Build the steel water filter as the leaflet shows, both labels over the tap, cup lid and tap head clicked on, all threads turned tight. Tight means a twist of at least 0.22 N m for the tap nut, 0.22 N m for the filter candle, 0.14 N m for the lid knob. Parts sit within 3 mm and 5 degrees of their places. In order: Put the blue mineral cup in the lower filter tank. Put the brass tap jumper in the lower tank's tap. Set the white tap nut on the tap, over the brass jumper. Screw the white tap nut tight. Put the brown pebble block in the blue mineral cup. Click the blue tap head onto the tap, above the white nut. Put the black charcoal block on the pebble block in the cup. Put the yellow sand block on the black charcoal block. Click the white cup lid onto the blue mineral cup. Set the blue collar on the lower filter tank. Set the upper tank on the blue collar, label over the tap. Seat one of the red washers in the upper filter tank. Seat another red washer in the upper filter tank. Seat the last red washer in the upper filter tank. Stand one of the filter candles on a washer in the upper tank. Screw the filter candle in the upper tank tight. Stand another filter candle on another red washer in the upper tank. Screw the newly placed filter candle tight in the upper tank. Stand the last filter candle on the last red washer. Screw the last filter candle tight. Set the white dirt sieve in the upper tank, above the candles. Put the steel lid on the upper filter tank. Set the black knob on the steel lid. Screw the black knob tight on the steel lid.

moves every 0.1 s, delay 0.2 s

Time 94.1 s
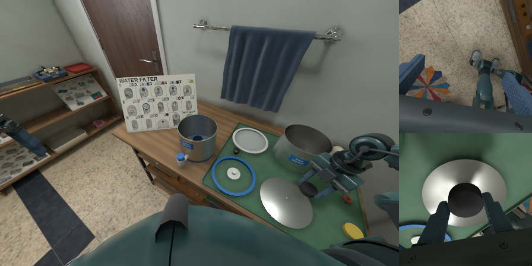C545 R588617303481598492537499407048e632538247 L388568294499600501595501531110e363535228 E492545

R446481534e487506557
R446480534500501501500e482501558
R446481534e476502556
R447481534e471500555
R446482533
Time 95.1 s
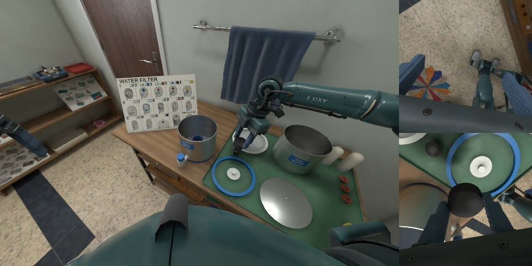C545 R528597341481598492536499407048e602540304 L388569294499600501595501531110e363535227 E492545

R448502532
R454516530
R462535526
R469547521501499500500
R479546514501498500500
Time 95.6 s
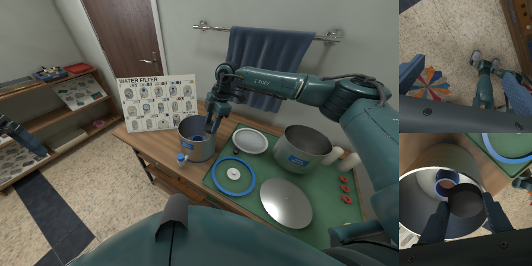C545 R504599355481598492536499407048e574543317 L388569294499600501595501531110e363535227 E492545

R488534509501498500500
R496520505
hold
hold
hold
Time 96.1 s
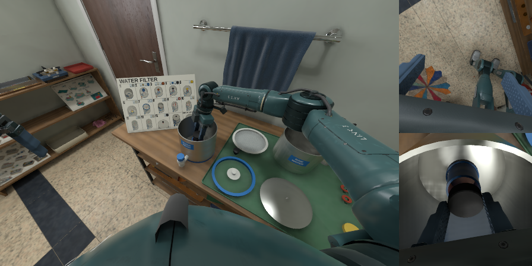C545 R496616361481598492538500408048e564551318 L388569294499600501595501531110e363535227 E492545

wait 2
R500501500
R498503500
R497505500
R498506500
R500505500
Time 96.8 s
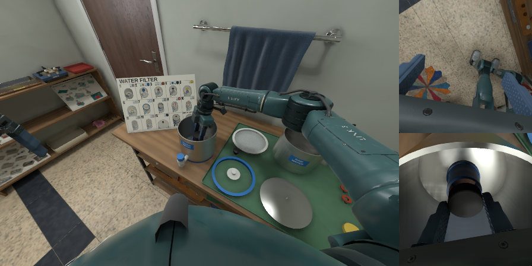C545 R495617361481598492538500408048e563551319 L388569294499600501595501531110e363535227 E492545

R500505500
R500505500
R500505500
R500505500
R500505500
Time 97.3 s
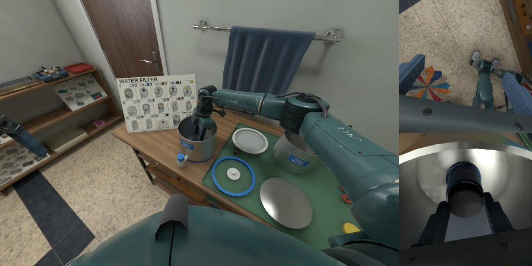C545 R495620361481598492538500408048e563553318 L388569294499600501595500531110e363535227 E492545

R500506500
R500505500
R500504500500500500510
hold
R500501500
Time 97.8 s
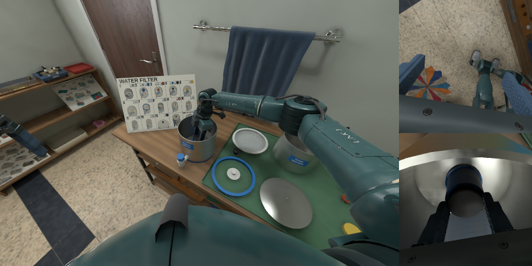C545 R495622361481598492538500408049e562554318 L388569294499600501595500531110e363535227 E492545

hold
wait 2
R502486499500501500500
R505471499500503500500
R512455498500505501500e520474501
R520448495500506500510
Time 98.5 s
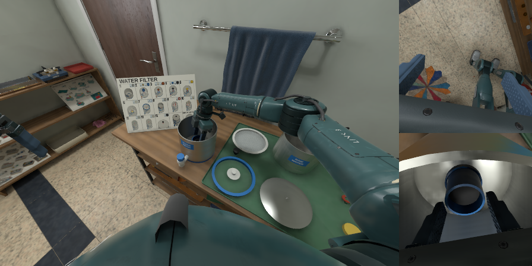C545 R496617361481598492536500407058e565551318 L388569294499600501595500531110e363535227 E492545

R530454488500501500500
R539466480499495500500
R548483472499488500500
R553497467499482500500
R554507465499479500500
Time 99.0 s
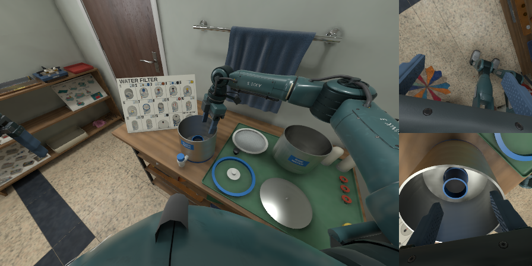C545 R511597355481598493537500407068e585541313 L388569294499600501595500531110e363536227 E492545

R554512464499479500500
R554515463500478499500
R555517463500477499500
R554517464499477500500
R554518464499477500500
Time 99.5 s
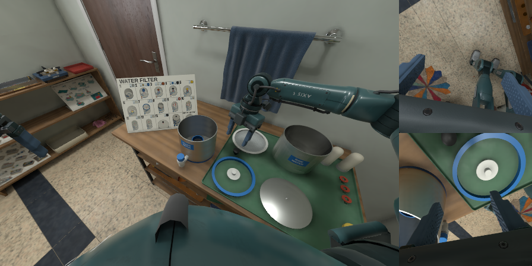C545 R539602336485598487569501427068e610543296 L388569294499600501595500531110e363536227 E492545

R554518463499477499500
R553517464499477499500
R554517464499477499500
R553516465500478499500
R554516464500478499500
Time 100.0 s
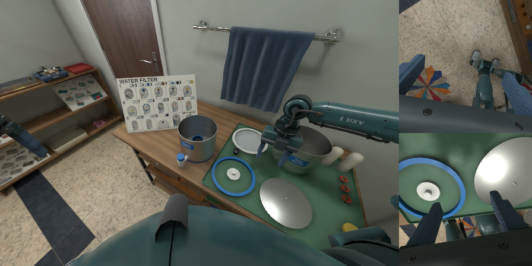C545 R568611317492598481593500462068e626543272 L388569294499600501595500531110e363536227 E492545

R553516464499478500500
R554516464499478500500
R553516465500479499500e505491453
R553516464500478499500e502491454
R551516463500478500500e499489456
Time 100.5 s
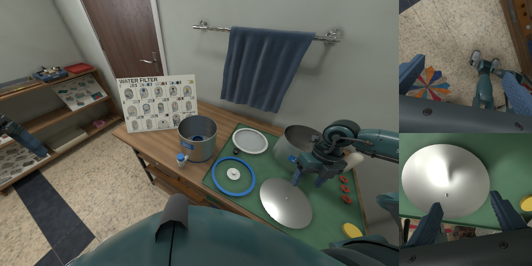C545 R596619298500598479600500501068e632538246 L388569294499600501595500531110e363536227 E492545

R548517461500478500500e496487460
R544519458499479499500e494488466
R531517463499483499500e494491475
R517513473500488499500
R507508485
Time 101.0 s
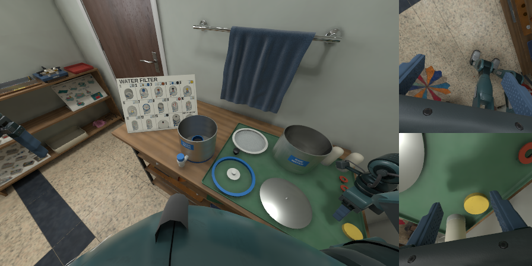C545 R622629276508598481591500541068e630532226 L388568294499600501595501531110e363535228 E492545

R502503495500498500500
hold
hold
R499504501
R499508502
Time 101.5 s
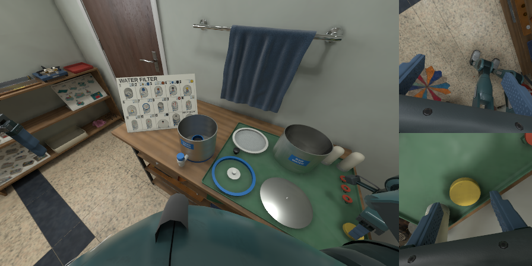C545 R624631272510598482589500546068e629530224 L388568294499600501595501531110e363535228 E492545

R499512502
R500513501
R500511500
R500509500500500500460
R500506500500500500460
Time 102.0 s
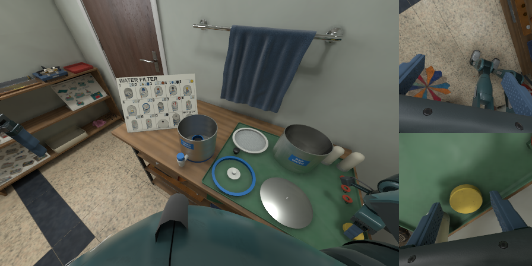C545 R624636273510598481589500546068e630532228 L388568294499600501595501531110e363535228 E492545

R500502500500500500460
R500500500500500500460
R500500500500500500490
R500500500500500500490
R500500500500500500490
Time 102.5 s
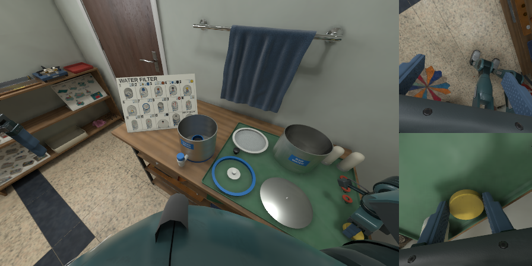C545 R624638273510598481589500546048e630532230 L388568294499600501595501531110e363535228 E492545

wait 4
R500490501
R499480504500501500500
R493475515500504500500
R485475528500508500500e503506507
R472477537500512500500e505511519
R461480540500514500500e505513532
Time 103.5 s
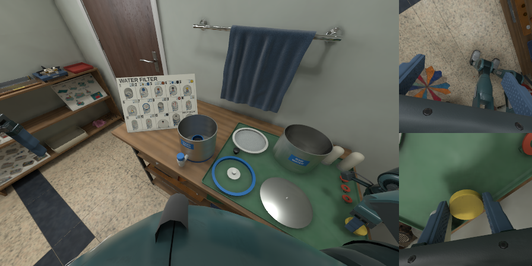C545 R621629279509598481591500541048e630533229 L388569294499600501595500531110e363535227 E492545

R454483537500515500500
R450482537500515501500
R449483534500515501500
R449484534500515500500
R448484534500516500500
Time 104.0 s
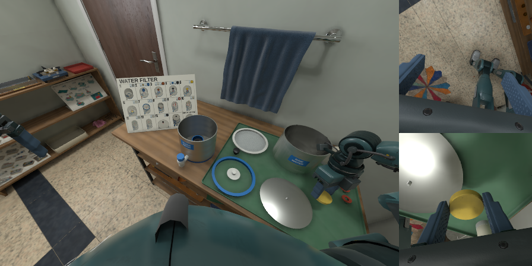C545 R597619298503598479599500515048e632539249 L388569294499600501595501531110e363535227 E492545

R447484533500516501500
R449484532501515501500
R449484532501515500500e481503548
R449484532500515500500e477500548
R448484533500515501500e473498547
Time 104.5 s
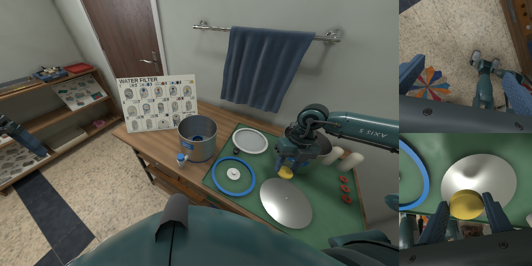C545 R567610317497598479599499484048e624543275 L388569294499600501595501531110e363536227 E492545

R448484532500515501500
R449484532500515501500
R448484533501515501500
R449485533501515500500
R448485533500516500500
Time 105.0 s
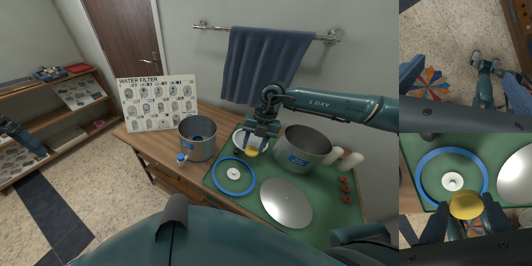C545 R542602333492598480592500460048e607542299 L388568294499600501595501531110e363535227 E492545

R449486532500515500500
R448489533501515501500
R449495533501515501500
R452507532501514500500
R456519529501512500500
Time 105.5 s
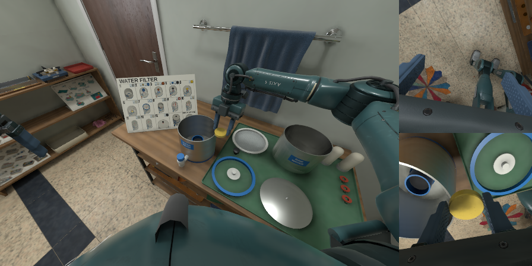C545 R514596350486598483577500436048e583541315 L388569294499600501595501531110e363535227 E492545

R465536523501508500500
R475547518501505500500
R485545511
R492533506
R498518503
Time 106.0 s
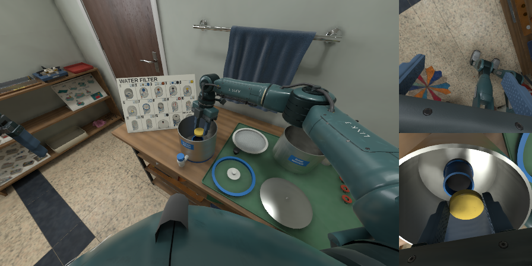C545 R497613361485598485567499426048e561550319 L388569294499600501595501531110e363535227 E492545

hold
hold
hold
hold
hold
R500502501
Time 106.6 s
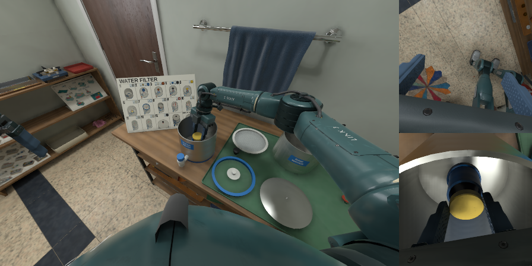C545 R496618362484598486568500426048e559552319 L388569294499600501595500531110e363535227 E492545

R500505501
R500506501
R500506500
R500505500
R500506500
R500506500
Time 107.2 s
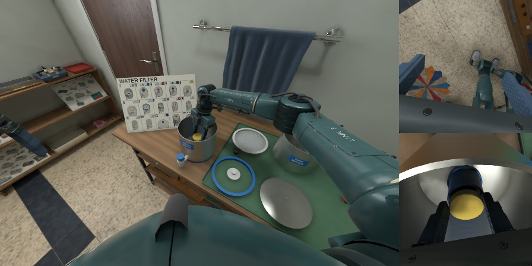C545 R496620362484598486568500426048e558553319 L388569294499600501595500531110e363535227 E492545

R500505500500500500510
R500503500
hold
hold
hold
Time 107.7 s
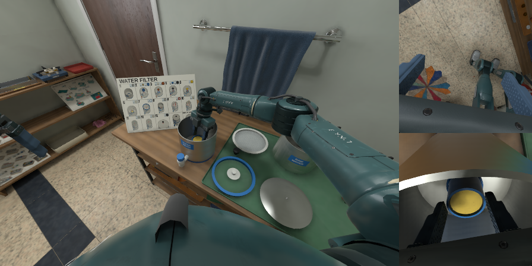C545 R496623362484598486568500426058e558554318 L388569294499600501595500531110e363535227 E492545

hold
R501487499500501500500
R502472498500502500500
R506456495501506499500
R512449489502509498478
R520453483502508497500
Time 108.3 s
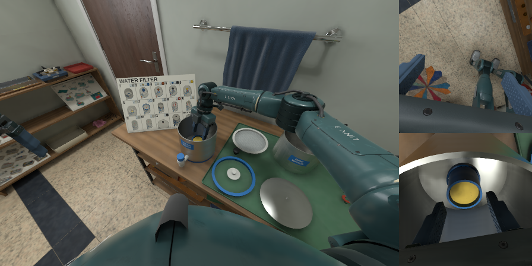C545 R498609360485598488563501422058e563549319 L388569294499600501595500531110e363535227 E492545

R527464476502506496500e538475493
R535480468502503495500
R542494462503500495500
R544510461503497495500
R540523464503496495500
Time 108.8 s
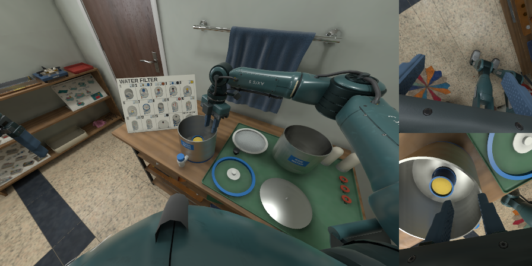C545 R513597347491599495558501418036e584539314 L388569294499600501595500531110e363536227 E492545

R534538468502495495500
R528547472502495496500
R525552475502495497500
R522552478501495497500
R516543483500496498500e507513493
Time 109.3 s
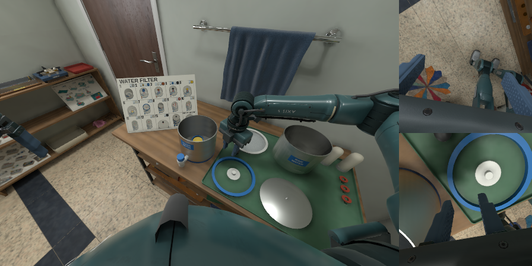C545 R531617331498600500564501423036e600546304 L388569294499600501595500531110e363536227 E492545

R510531489500497499500
R505516495
hold
hold
hold
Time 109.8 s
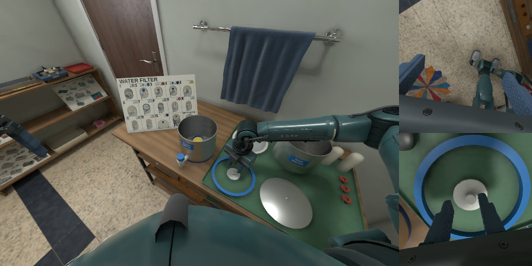C545 R535630325500600500568500426036e603550302 L388569294499600501595500531110e363535227 E492545

hold
R500502496
R499504492
R500507493
R500510497
R500512500
R500511500
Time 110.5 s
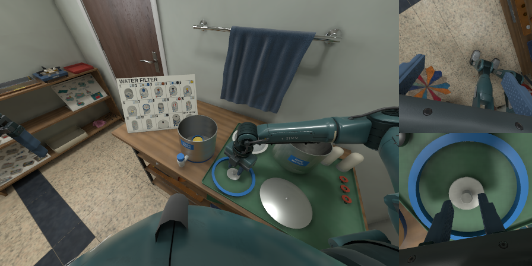C545 R535633323500600500568500426036e603551302 L388569294499600501595500531110e363536227 E492545

R500509500
R500507500500500500464
R500504500
hold
hold
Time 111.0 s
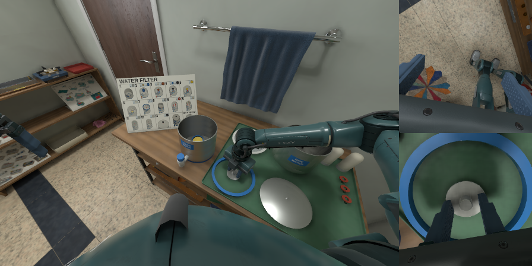C545 R535637323500600500568500426031e602554302 L388569294499600501595501531110e363536227 E492545

hold
hold
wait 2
R499487501
R497471503
R491456509
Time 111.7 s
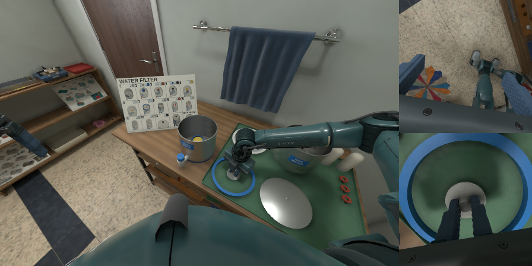C545 R535637323500600500568500426017e602553302 L388569294499600501595501531110e363536227 E492545

R484447515e491478510
R477443520e484474515
R475444522e480475516
R473448525e475478516 Le500500500
R469452528
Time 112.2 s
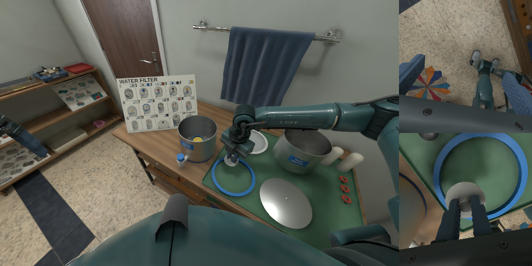C545 R528612330500600500568500426017e597541307 L388569294499600501595501531110e363535227 E492545

R464468533
R459484538
R460503538
R463519536
R470537531
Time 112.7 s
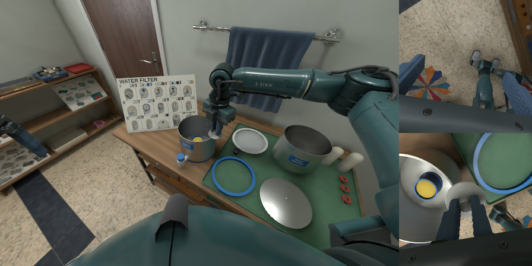C545 R509594347501600499568499426017e575536317 L388569294499600501595501531110e363535227 E492545

R476548524
R484547516
R491535510
R497520505
hold
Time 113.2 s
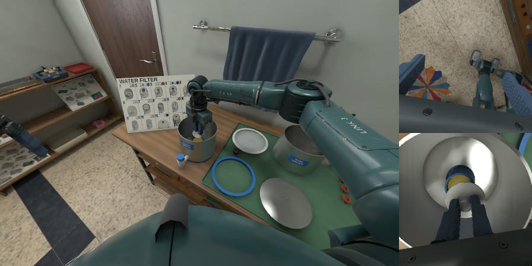C545 R496613360501600499568499426017e557547319 L388569294499600501595501531110e363535227 E492545

hold
hold
R501504500
R501507500
R501509500
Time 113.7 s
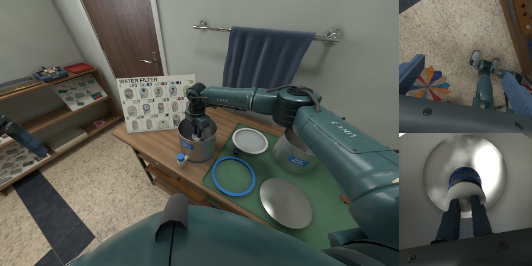C545 R495617361500600500568500426017e556548319 L388569294499600501595500531110e363535227 E492545

R500508500
R500508500
R500508500
hold
hold
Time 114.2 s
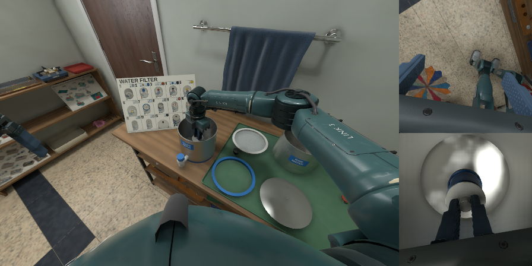C545 R495621361500600500568500426017e556550319 L388569294499600501595500531110e363535227 E492545

R500500500
hold
hold
R500502500
R500504500
R500507500
R500509500
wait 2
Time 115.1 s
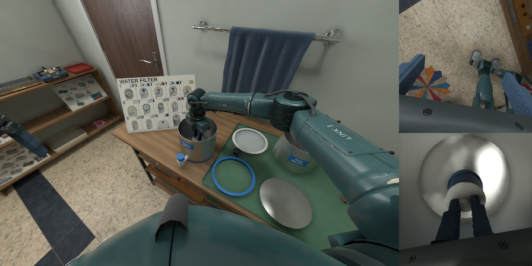C545 R495622361500600500568500426017e555551319 L388569294499600501595500531110e363536228 E492545

R500503500
R500499500
R500498500
hold
hold
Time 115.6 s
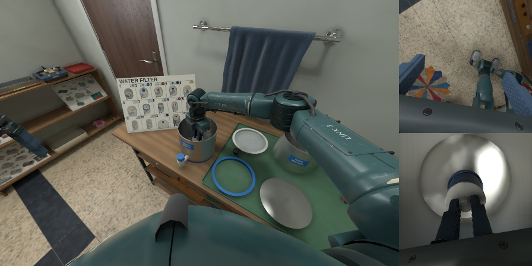C545 R495622361500600500568500426017e556551319 L388569294499600501595501531110e363535227 E492545

hold
R500499500500500500512
hold
hold
hold
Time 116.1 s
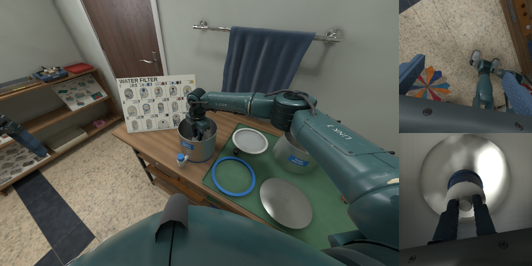C545 R495621361500600500568500426029e556551319 L388569294499600501595500531110e363535227 E492545

R501498500
R501488499
R502476498500499500500
R510463494500494500500
R519455489500489500503
R528457483499485500500
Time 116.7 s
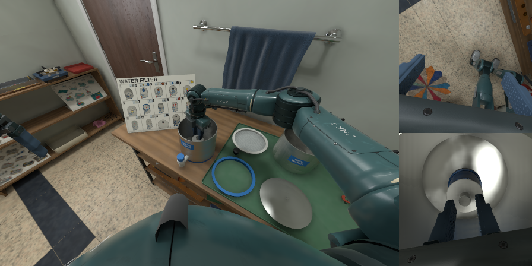C545 R497612360500600500570500429029e560546319 L388569294499600501595500531110e363535227 E492545

R536466478499482500500
R544481474499481500500
R549496471500480500500e554492481
R549510470500480500500e551499478
R547521471499481499500
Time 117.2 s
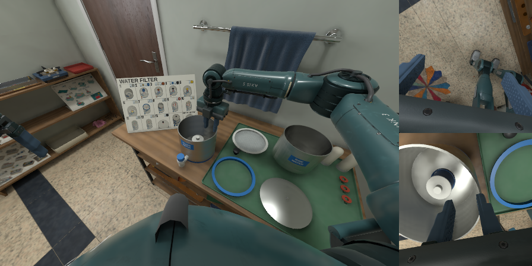C545 R514598350500600500587500451032e584537314 L388569294499600501595500531110e363536227 E492545

R545530473499481499500
R542536475499481499500
R541539476499482499500
R539539477500483500500
R537540478500483500500
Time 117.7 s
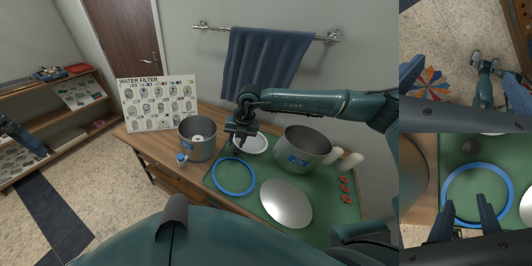C545 R540613334500600500599500488032e606543300 L388569294499600501595500531110e363535227 E492545

R535539479500484500500
R526532485500488500500
R517524490500493499500
R508513496500497499500
hold
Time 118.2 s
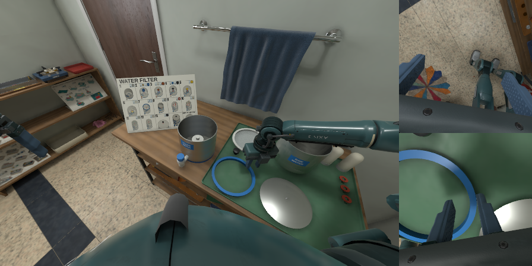C545 R556631325500600500599500512032e616548289 L388569294499600501595500531110e363535227 E492545

R500500500
hold
hold
R500504501
R499508502
R499511501
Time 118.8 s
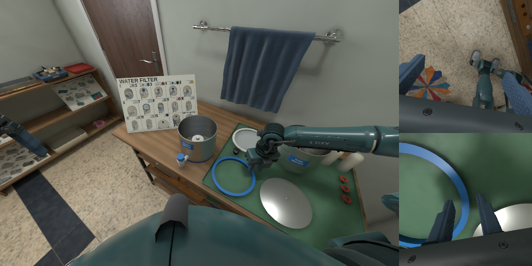C545 R556634325500600500599500513032e616549289 L388569294499600501595500531110e363535227 E492545

R499513500
R500512500e497500504
R500509500500500500468e497499504
R500505501e499501501
hold
